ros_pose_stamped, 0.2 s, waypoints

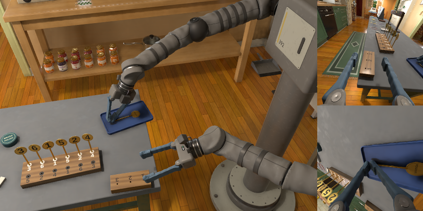R 810 -52 847, 48 13 -87, -84 -22 -49, 0. L 698 261 913, 94 -2 -34, -2 -100 0, 80. Camera 740 779 1693, -12 -71 -69, -98 18 -2
right_pose: {position: {x: 0.8097, y: -0.0520, z: 0.8468}, orientation: {x: -0.764, y: 0.592, z: -0.155, w: 0.204}}
right_gripper: {position: 0.0000}
left_pose: {position: {x: 0.6982, y: 0.2606, z: 0.9129}, orientation: {x: 0.819, y: -0.010, z: 0.574, w: 0.007}}
left_gripper: {position: 0.0802}

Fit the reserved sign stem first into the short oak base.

right_pose: {position: {x: 0.8098, y: -0.0530, z: 0.8422}, orientation: {x: -0.764, y: 0.592, z: -0.156, w: 0.204}}
right_gripper: {position: 0.0007}
left_pose: {position: {x: 0.6982, y: 0.2605, z: 0.9129}, orientation: {x: 0.819, y: -0.010, z: 0.574, w: 0.008}}
